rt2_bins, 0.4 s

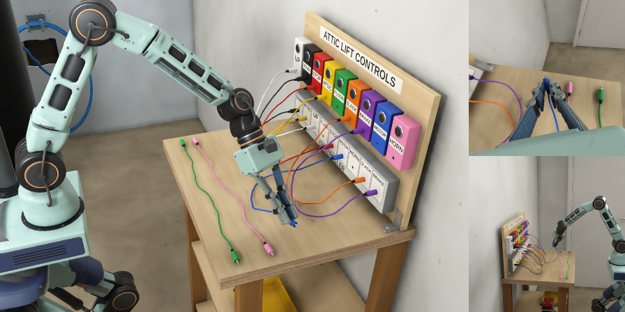R 553 -242 80, 26 -56 -79, -91 -42 0, 13. Base. Camera 159 -1032 823, 27 79 -55, 95 -32 0

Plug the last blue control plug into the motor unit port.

0 145 136 168 128 128 187 254 128 128 128
